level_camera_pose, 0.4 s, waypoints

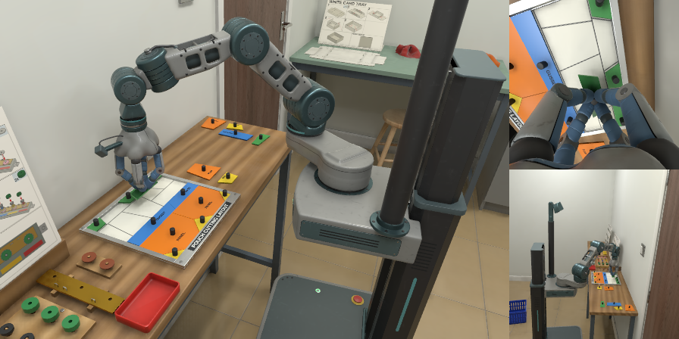R -269 569 840, 1 100 0, -13 0 99, 6, tips 0 -13 156, 14 0 157, 0 12 157, -12 0 157. Base. Camera 634, 2 53 85, 100 -3 0
R433642460501600500487500599006t500500500i500500500m500500500r500500500 B500500500

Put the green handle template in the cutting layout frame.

R418646448500600500487500599000t500513493i479500487m500478486r521500487
